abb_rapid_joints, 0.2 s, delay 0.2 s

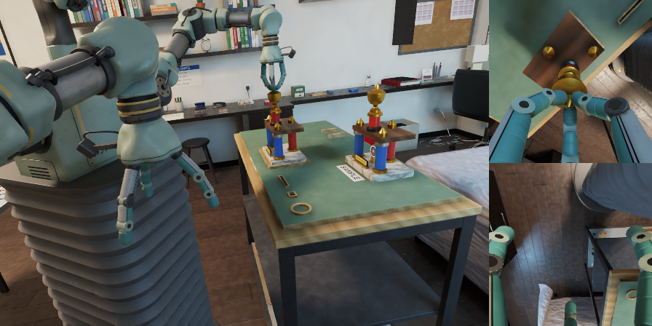R joints 96 38 -74 130 -119 127 139, 354 -148 233, 0 0 -100, 0 100 0, 142, tips 0 -82 147, 71 41 147, -71 41 147. L joints 14 123 -24 89 -89 101 -121, 287 620 313, 1 0 -100, 25 -97 0, 8, tips 0 9 145, 11 -7 145, -11 -7 145. Torso joints 385. Base. Camera 670 -463 463, -42 83 -37, 91 41 -10
T_ROB_R: MoveAbsJ [95.5,38.2,-74.3,130.2,-119.1,126.8,139.3], vmax, fine, tool0;
T_ROB_R: g_MoveTo 142.1;
T_ROB_R: Set_thumb [0.0,-81.8,146.7];
T_ROB_R: Set_index [70.7,40.8,146.7];
T_ROB_R: Set_middle [-70.7,40.8,146.7];
T_ROB_L: MoveAbsJ [14.3,123.4,-24.4,89.2,-88.7,100.8,-120.6], vmax, fine, tool0;
T_ROB_L: g_MoveTo 7.8;
T_ROB_L: Set_thumb [0.0,9.4,145.4];
T_ROB_L: Set_index [11.1,-6.9,145.3];
T_ROB_L: Set_middle [-11.0,-7.2,145.3];
Set_torso [385.1];
Set_base [0.0,0.0,0.0];

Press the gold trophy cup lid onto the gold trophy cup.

T_ROB_R: MoveAbsJ [95.6,38.0,-74.4,129.8,-119.1,126.9,139.2], vmax, fine, tool0;
T_ROB_L: MoveAbsJ [14.4,122.0,-25.5,89.9,-89.2,99.4,-119.4], vmax, fine, tool0;
T_ROB_L: g_MoveTo 0.0;
T_ROB_L: Set_thumb [0.0,-0.9,140.0];
T_ROB_L: Set_index [-3.8,1.9,136.6];
T_ROB_L: Set_middle [4.8,1.1,136.5];
